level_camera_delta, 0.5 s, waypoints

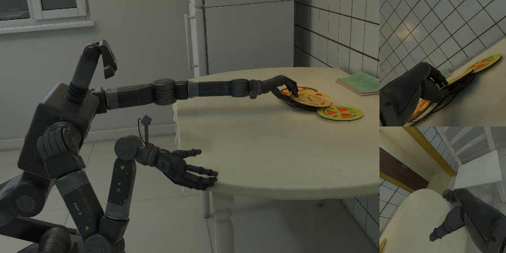R 3 533 1116, 89 24 38, 33 23 -92, 96, tips 15 -12 123, 21 106 124, 4 106 125, -13 107 122, -28 104 102. L 377 526 1670, 75 66 6, -66 75 -5, 4, tips 15 -36 123, 21 -53 125, 4 -56 124, -12 -54 121, -28 -54 109. Camera 1333, -3 35 94, 100 8 0

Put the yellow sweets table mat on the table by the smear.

R500500500 L478460502500500497496t501491498i499509497m500502500r500502499l500503500
